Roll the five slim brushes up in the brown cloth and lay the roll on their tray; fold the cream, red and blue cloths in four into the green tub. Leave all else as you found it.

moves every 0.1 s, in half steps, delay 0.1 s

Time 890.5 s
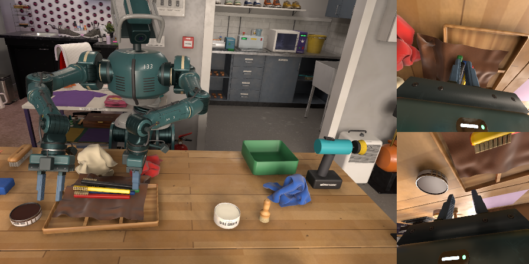C526 R399637406502587450600500503040e355579495 L454642434494600493504493400012e502587499

hold
L500502500
L500504500
L500504500
L500504500
L500504500
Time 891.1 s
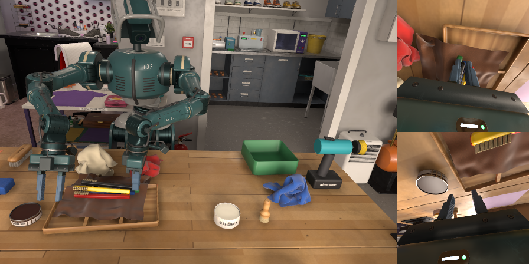C526 R399637406502587450600500503040e355579495 L454643434494600493504493400012e502588499

L500504500
L500500500
hold
hold
hold
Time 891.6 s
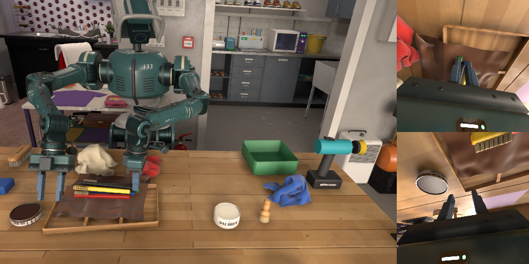C526 R399637406502587450600500503040e355579495 L454643434494600493504493400012e502588499

hold
hold
hold
L500500500500500500510
hold
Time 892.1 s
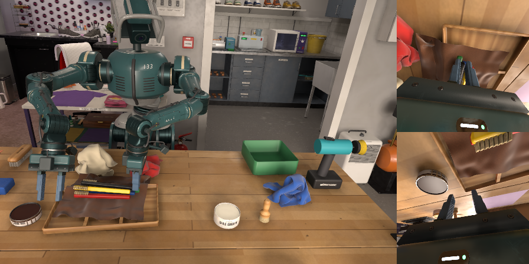C526 R399637406502587450600500503040e355579495 L454643434494600493504493400012e502588499

hold
L501502502
hold
hold
hold
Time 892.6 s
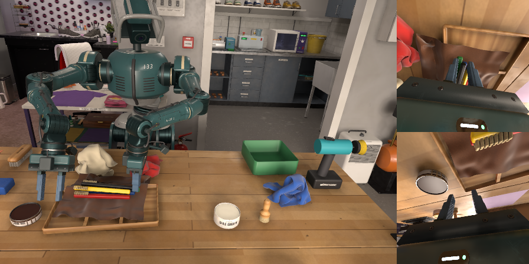C526 R399637406502587450600500503040e355579495 L454643434494600493504493400022e502588499

L500500500500500500495
hold
hold
L500500500500500500503
hold
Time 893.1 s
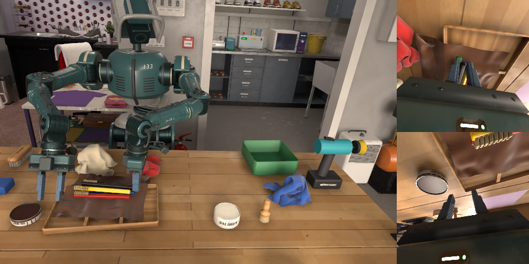C526 R399637406502587450600500503040e355579495 L454643434494600493504493400018e502588499

L500498500
L500492500
L500484500500500500504
L500478500
L502476499
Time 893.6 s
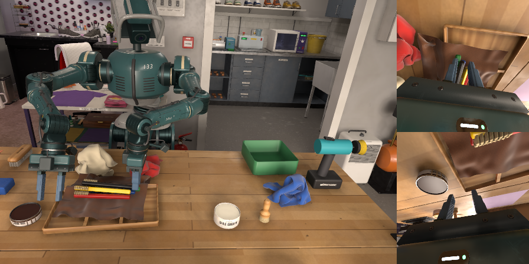C526 R399637406502587450600500503040e355579495 L454641434494600493504493400024e502587499

L502478499
L498482501500500500510
L493488499501500502500
L486492497502500504509
L479494496502500504500
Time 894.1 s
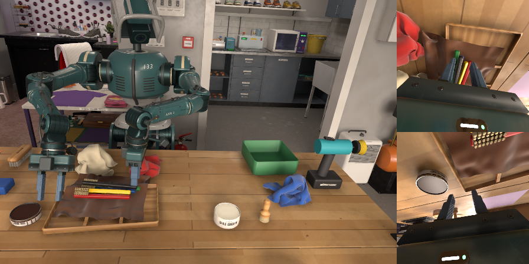C526 R399637406502587450600500503040e355579495 L453636434493600493504493400039e502585499

L472496495502502505508
L469496494503502507500
L467498495502500505508
L470498496502500504500
L472500497502500504500
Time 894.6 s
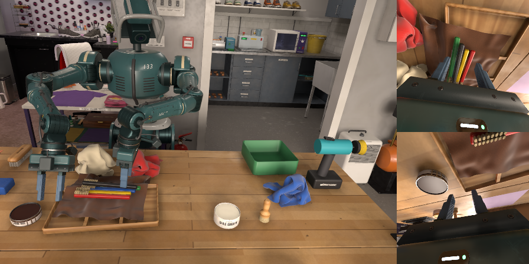C526 R399637406501587450600500503040e355579495 L445635433488599496504496400058e495585498

L476504495502500504500
L478510494499500503500
L479512496
L479512498499500503500
L484512498
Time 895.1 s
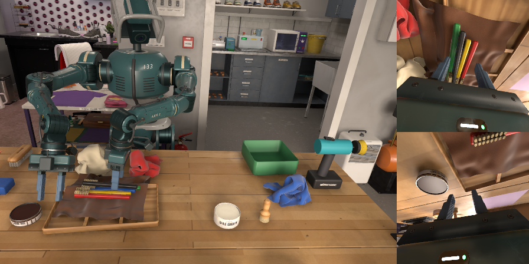C526 R399637406502587450600500503040e355579495 L439637432485599496504496400058e488586497

L488510499
hold
hold
hold
R501502506504500500492 L502492499
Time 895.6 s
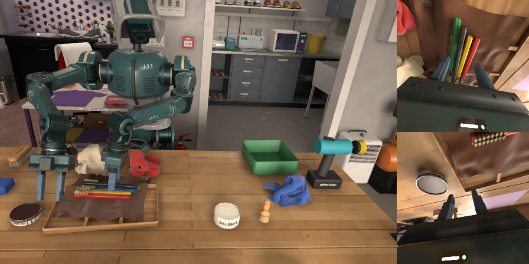C526 R399637406502587450600500503040e355579495 L437639432485599496504496400058e486587497

R502502514507500501500 L504486498499500498500
R504502520511500500500 L505486498498500496500
R503502523513500499493 L507488497497500497494
R502504523513500501500 L509492496497500497500
R502504525513500501493 L515498495498500496494
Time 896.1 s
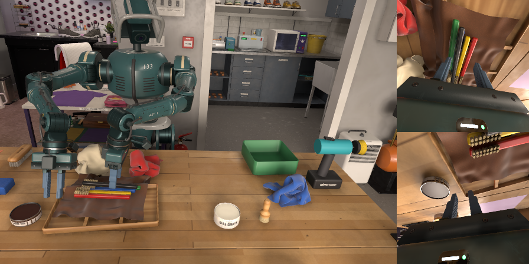C526 R399638411501591458600500503025e355579495 L438636431487599494504494400052e486585497

R505504526515500500500 L518500496498500496500
R503506527515500500493 L522500495498500495495
R504508524515500500500 L524500496498500495500
R503508523513500501496 L526500495498500495494
R505510522512500501500 L528500494498500495500e515492500
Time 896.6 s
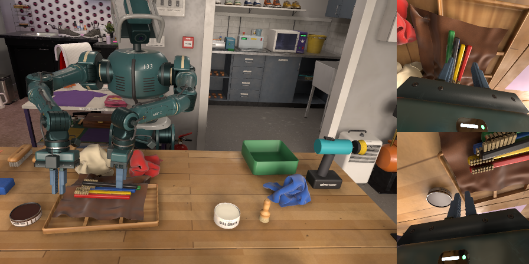C526 R400639418501596471600500503007e356579495 L444636430491599492503492400037e489585497

R505510522512500501497 L528500494498500495494e519488503
R504512520513500501500 L528500494498500496500e516498502
R504516520511500500500 L524500496498500496495e513500501
R505518515508500499500 L523502497498498495500
R502518510506500499500 L521500497
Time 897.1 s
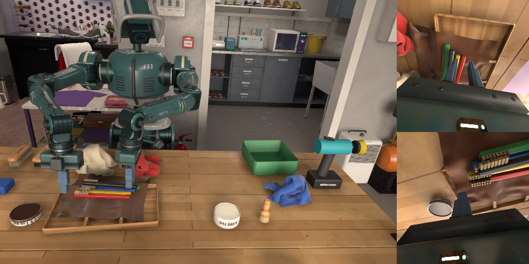C526 R402643423501598481600500503000e357580494 L451636428495599490503490401024e493583498

R502518505 L516502497498500496500
R503520501 L515506495498500496500
R502518499 L514508496
R503514501 L514510498498500496497
R504508500 L513512499
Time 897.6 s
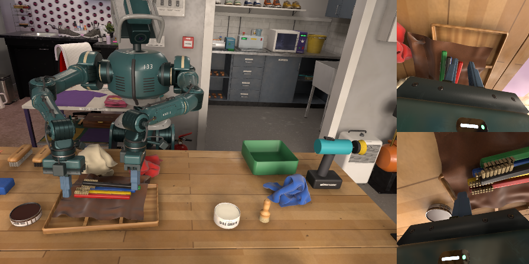C526 R402647424501599483600500503000e358583494 L456637428498599488503489401024e496584498

R506502499 L508512499499500498500
R511500500 L506510499
R512500501 L504506500499500498500
R512500501
R513500499
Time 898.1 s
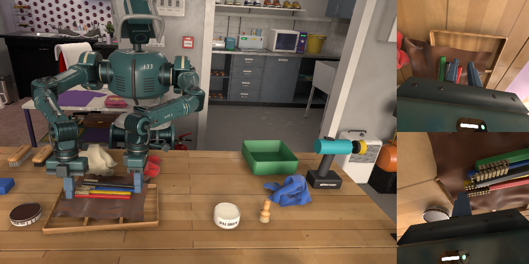C526 R405648425501599483600500503000e359583494 L458639427501599488503488401021e497585498

R515500500
R515500500e513492499
R513500501
R513498501
R513500501 L500502500
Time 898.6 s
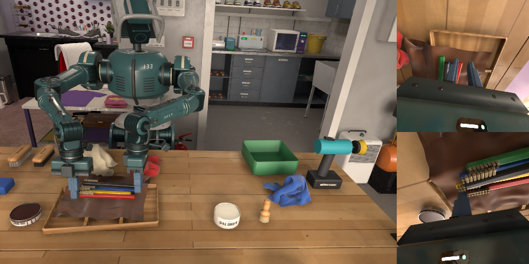C526 R408648425501599483600500503000e363583494 L458639427501599487503487401021e497585498

R511500500
R509500500
hold
R497496497
R489492496
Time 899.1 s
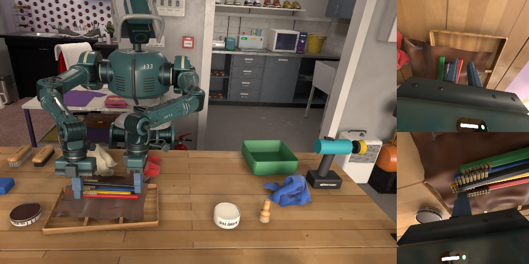C526 R411648425501599483600500504000e365583493 L458639427501599488503488401021e497585498

R484486494498500501500
R483480492496500502500
R483474490494500501500
R485472491493500499500
R486476493493500499500
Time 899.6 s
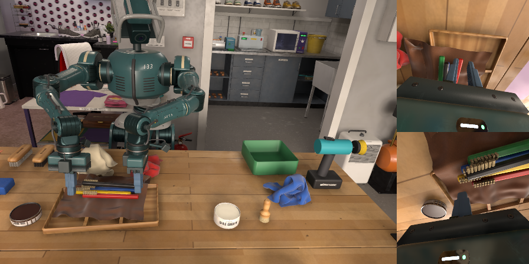C526 R406643423500598479600500503000e362581494 L458639427501599488503488401021e497585498

R489480494494500501500
hold
R499496498
hold
hold
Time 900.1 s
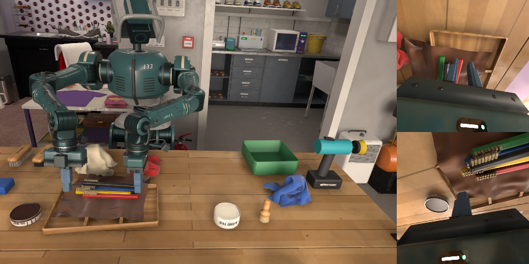C526 R405639421500597476600500503000e359579494 L458639427501599488503488401021e497585498

R499502494497500499510 L498508501502500499500
R499504487493500499515 L496516502503500501500
R498506481489500500500 L495520502
R498506477487500501514 L495518502502502499500
R500504476487500499500 L496518502
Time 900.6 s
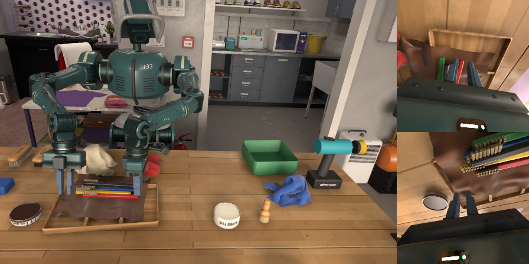C526 R404640418501595470600500503019e358579494 L457643428500599489503489401021e496586498

R500504474487500499508 L500516500
R498506475487500499500 L501514502
R498506477487500499507 L500510500
R498504481489500500500 L502508499
R500504485491500500500 L500506500
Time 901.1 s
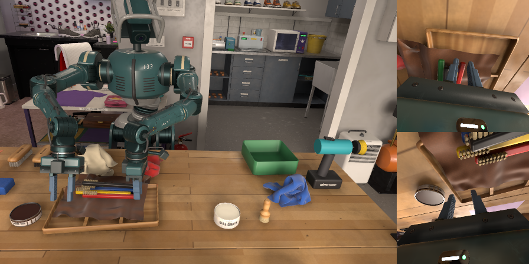C526 R404641412501591459600500503038e359581494 L457646428501599489502489401021e495588498

L500504500
R499500498
hold
hold
L500500500500500500493
hold
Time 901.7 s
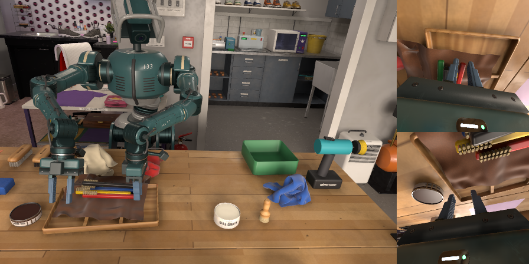C526 R404642410501590456600500503038e359582494 L457647428501599489502489401021e495589498

L500500500500500500493
L500500500500500500494
hold
L500500500500500500495
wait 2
L500498500501500502500
L500494500500500504500
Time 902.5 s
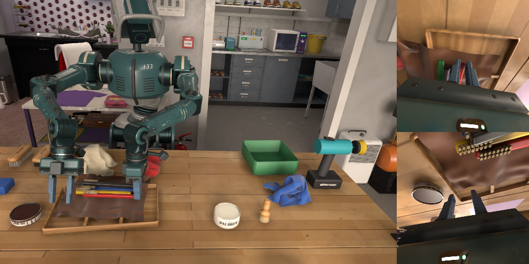C526 R404642410501590456600500503038e359582494 L457647428501599489502489401013e495589498

L502492499500500504500
L500490500500500504500
L499488498501500506500
L500488500501500506500
L501490502500500504500
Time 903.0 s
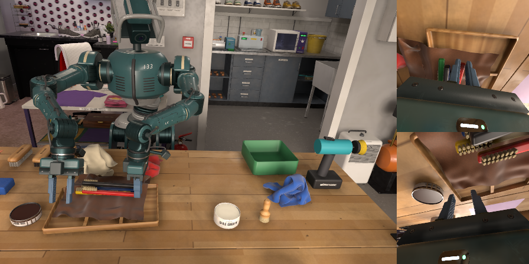C526 R404642410501590456600500503038e359582494 L457645428496599490502490401013e497588498

L500490504502502504500
L501490506502502504500
L501492508502500504500
L500496511503500501500
L500502511504500500500
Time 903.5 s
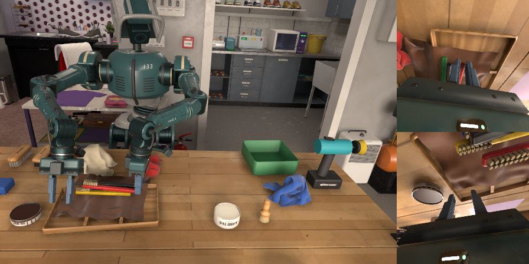C526 R404642410501590456600500503038e359582494 L457642429493599490502491400013e500588499

L500504511
L500504509
hold
hold
hold
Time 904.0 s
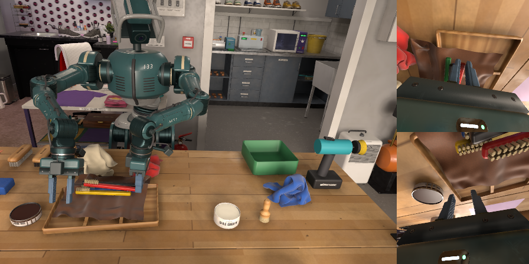C526 R404642410501590456600500503038e359582494 L457643431493599492502492400013e501588499

hold
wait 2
L500502500
L500504500
L500504500
L500504500
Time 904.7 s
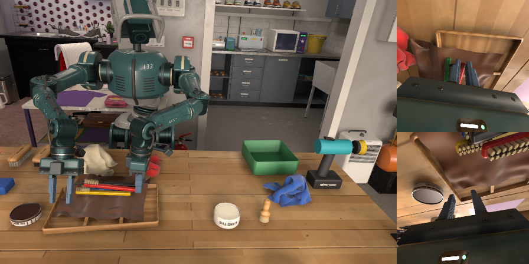C526 R404642410501590456600500503038e359582494 L457643431493599492502493400013e501588499

L500506500
hold
L500504500
L500504500
hold
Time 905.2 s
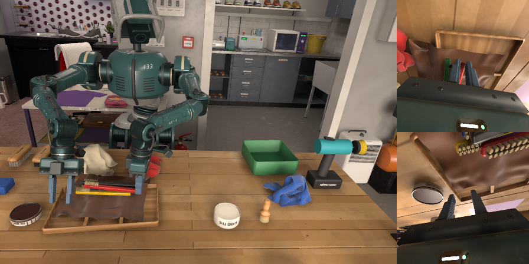C526 R404642410501590456600500503038e359582494 L457644431493599492502493400013e501589499

L500500500
hold
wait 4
L500500500500500500510
L500500500500502500503
L500500500500502500506
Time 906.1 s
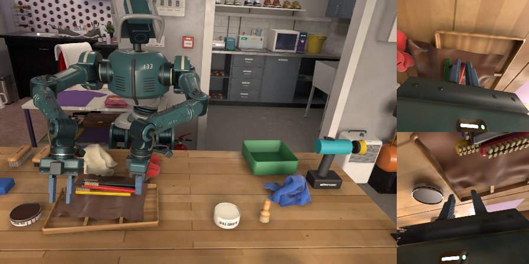C526 R404642410501590456600500503038e359582494 L457645431493599492502493400013e501589499

hold
hold
hold
hold
L502496499
L504490500
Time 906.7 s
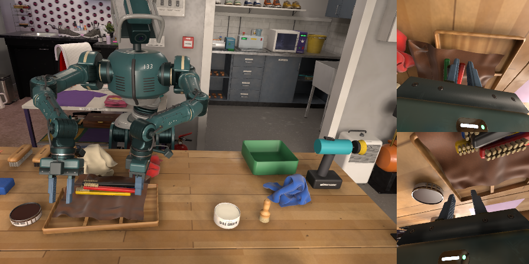C526 R404642410501590456600500503038e359582494 L457645431493599492501493400019e501589499

L506484499500500500503
L508480499
L507480497
L505482498
L505486498500496500500
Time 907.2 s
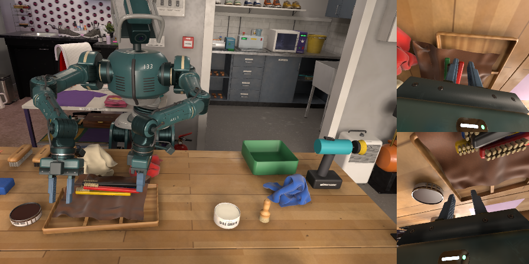C526 R404642410501590456600500503038e359582494 L458640431493599492501493400022e502587499

L505490496501494502503
L505492491502490504500
L503492488500486504500
L503492486499482507500
L503494486500478509503
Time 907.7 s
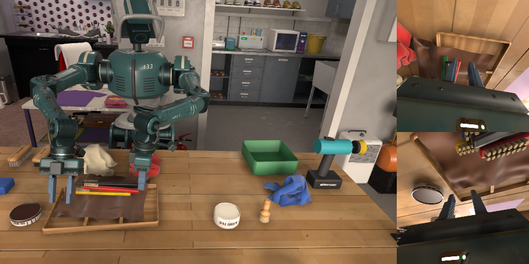C526 R404642410501590456600500503038e359582494 L460637429491599492509493401025e502586499

L504494483500474509500
L503494481498470510500
L503494481498468510500
L503496481500468511503
L502496479499468512500
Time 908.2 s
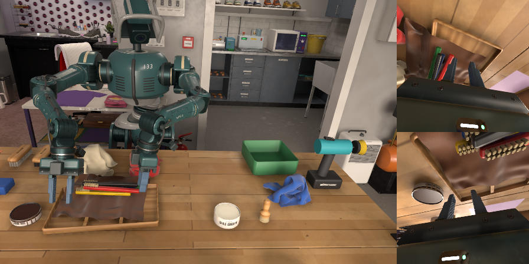C526 R404642410501590456600500503038e359582494 L460636425485598488532494405028e502586499

L502496479499466512500
L503496481498466510500
L500496480498468510503
L501498482500470509500
L501500482499470507500
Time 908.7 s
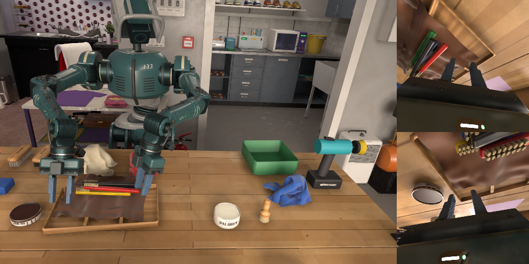C526 R404642410501590456600500503038e359582494 L461634419479596481562498422034e502587499

L500502485499470507500e499498498
L498502486498470505500e500496500
L500506485495468504500e504500500
L497510484495468504500
L497514484495466502500
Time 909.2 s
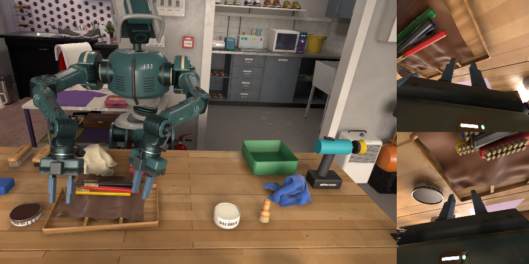C526 R404642410501590456600500503038e359581494 L461635415480594473582501443034e501587499

L493514484492466501500
L494514485492466501500
L494516485492466501500
L494518487492466501500
L494516487492468501500
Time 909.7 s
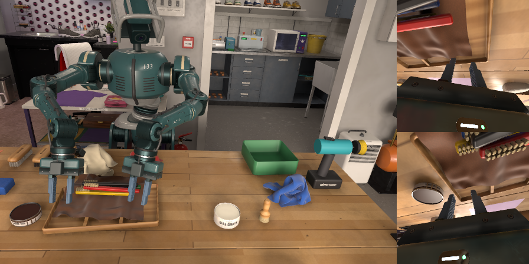C526 R404642410501590456600500503038e359582494 L460639410489592462596500473034e499589499

L494514487492472501500
L495514489494474501500
L497512493496478500500
L497508493496484500500
hold
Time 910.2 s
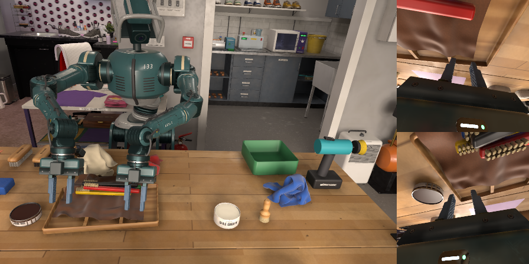C526 R404642410501590456600500503038e359582494 L458643407499589454600500499034e495591498

L499502498498498501500
hold
hold
R503504497 L500502500
R506510493 L501506497
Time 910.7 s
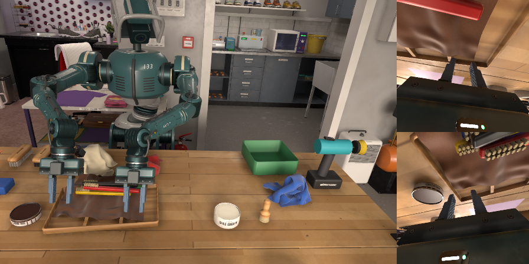C526 R404642410501590456600500503038e359582494 L458644407501588453600500503034e494591498

R509514490498500501500 L500510496
R510516489 L500512496497500499500
R509518490497500499500 L501512497
R505518491 L503510497
R502518495 L500510496
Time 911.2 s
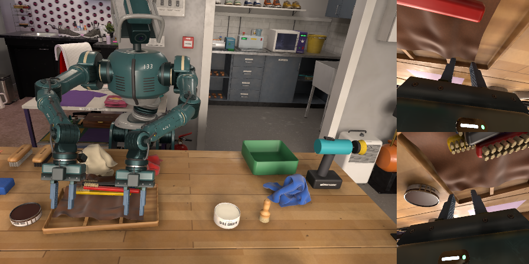C526 R406646408501589455600500503038e363584494 L458646406501588452600500502034e493593498

R500518496 L499512498
R500518496 L500512500
R501516497 L500512500
hold
R498502501
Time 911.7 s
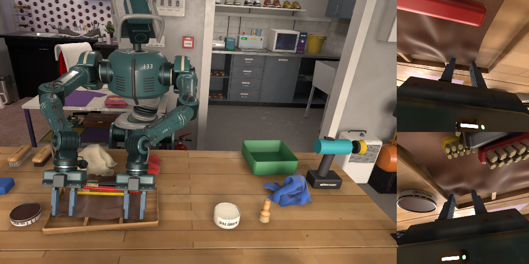C526 R407650406502589455600500503038e366587494 L458649405501588452600500502034e492594499

hold
hold
hold
hold
R500504500 L500504500
R500506500 L500506500
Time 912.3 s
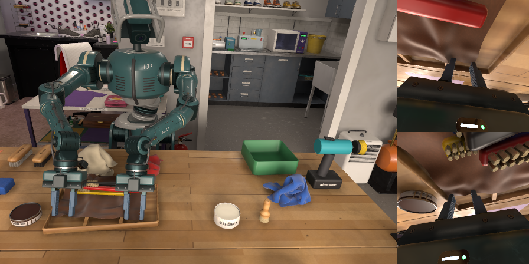C526 R406651407502589455600500503038e365587494 L458649405501588452600500502034e492594499

R502508499 L500508500
hold
R500508500
hold
hold
R500508500500500500490 L500508500500500500490
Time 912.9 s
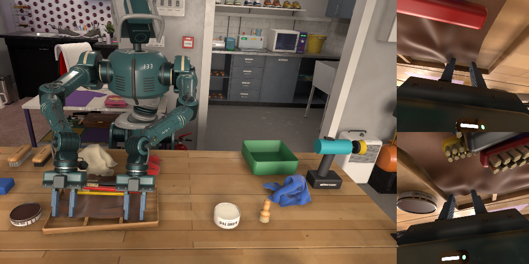C526 R407651406502589454600500503038e366588494 L458650405501587451600500502034e492594499

hold
L500510500
R498510501503500501500
R498510501503500501490 L502510499503498501492
hold
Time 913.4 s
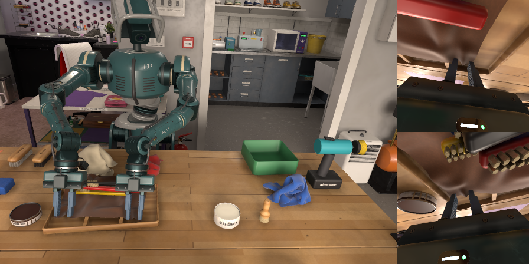C526 R407651407502589454600500503024e366588494 L458650405501587451600500502020e492595499

L503508501502500499500
hold
R496510500501500502491 L502510499502500499493
hold
L504510500502498499497
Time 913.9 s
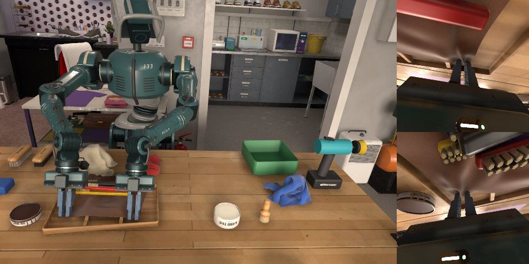C526 R408651407503589454600499504010e366588494 L458650405500587451600501502010e492595499

hold
R491510500503502501495
R491510500503502501495 L508510499501500497500
hold
hold
R488512499
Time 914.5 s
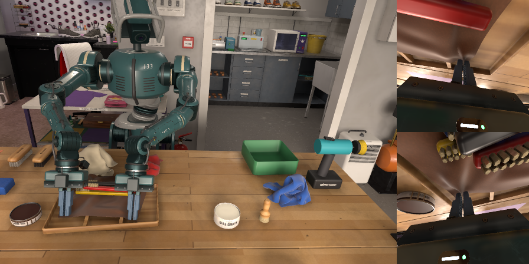C526 R408651407503589454600498504005e366588494 L457650405500587451600501502004e492595499

R488512499502502504490
hold
hold
R484512498502502505500
hold
L511512500
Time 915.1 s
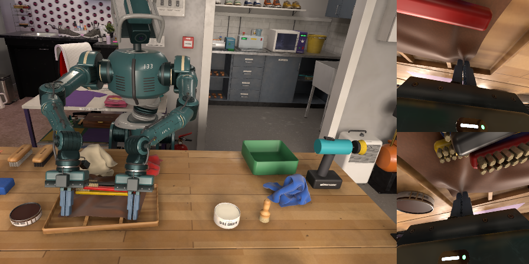C526 R409650407504589454600498504002e366588494 L457650405500587451600502502004e492595499

hold
hold
R484510498 L511510500
hold
hold
R484512498
hold
R484510498
hold
hold
R484512498
hold
hold
R484510498
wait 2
R484512498
hold
